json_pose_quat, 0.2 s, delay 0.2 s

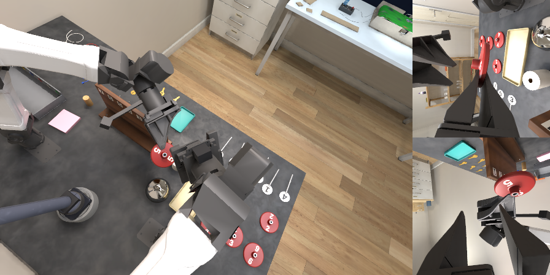R 266 -221 243, 44 72 -53, -87 48 -7, 53. L 251 -132 212, -30 -86 -41, 16 38 -91, 8. Camera 109 -286 695, 44 12 -89, 54 -82 15
{"right": {"position": [0.266, -0.221, 0.243], "rotation": [0.431, -0.459, 0.745, 0.220], "gripper": 0.053}, "left": {"position": [0.251, -0.132, 0.212], "rotation": [0.081, -0.151, -0.826, 0.538], "gripper": 0.008}}

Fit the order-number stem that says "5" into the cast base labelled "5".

{"right": {"position": [0.342, -0.281, 0.202], "rotation": [0.401, -0.417, 0.792, 0.196]}, "left": {"position": [0.283, -0.120, 0.218], "rotation": [0.024, -0.135, -0.795, 0.591], "gripper": 0.000}}
